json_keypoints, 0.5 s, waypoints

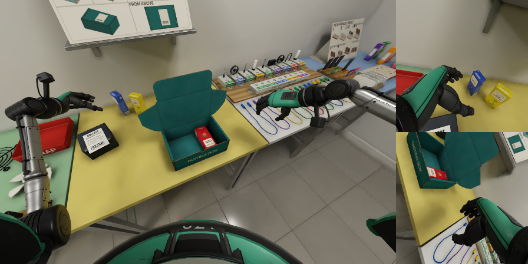R 499 -286 1013, 30 -8 -95, 48 87 8, 60, tips 15 10 124, 21 85 126, 4 84 125, -13 84 122, -27 87 109. L 572 451 1013, 51 -52 -69, -72 -70 0, 84, tips 15 3 124, 21 -96 125, 4 -96 125, -13 -96 122, -28 -97 106. Base. Head 0 48. Camera 96 0 1392, 64 0 -77, 0 -100 0
{"right": {"points": [462.4, -276.4, 1126.5, 479.6, -320.5, 1009.3, 517.6, -251.0, 1015.7], "thumb": [14.6, 9.8, 124.5], "index": [20.9, 84.5, 125.8], "middle": [3.7, 84.1, 125.5], "ring": [-12.7, 84.4, 121.9], "little": [-27.1, 86.5, 109.4]}, "left": {"points": [510.7, 513.4, 1095.5, 534.6, 414.8, 1013.0, 609.1, 487.3, 1013.4], "thumb": [14.9, 2.7, 124.5], "index": [21.3, -96.2, 125.5], "middle": [4.1, -96.2, 124.9], "ring": [-12.8, -96.4, 121.6], "little": [-28.0, -97.4, 106.0]}, "base": [0.0, 0.0, 0.000], "head": [-0.001, 0.839]}

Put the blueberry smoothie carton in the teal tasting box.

{"right": {"points": [462.4, -276.4, 1126.5, 479.5, -320.7, 1009.3, 517.7, -250.7, 1015.7], "thumb": [14.7, 9.5, 124.5], "index": [20.8, 84.7, 125.8], "middle": [3.8, 84.8, 125.5], "ring": [-12.7, 83.9, 121.9], "little": [-27.0, 86.0, 109.5]}, "left": {"points": [558.7, 535.0, 1070.3, 598.0, 435.2, 995.2, 663.9, 516.3, 994.7], "thumb": [14.9, 3.2, 124.5], "index": [21.2, -96.4, 125.5], "middle": [4.1, -96.0, 124.9], "ring": [-12.8, -97.1, 121.6], "little": [-27.9, -97.5, 106.2]}, "base": [0.0, 0.1, 0.000]}
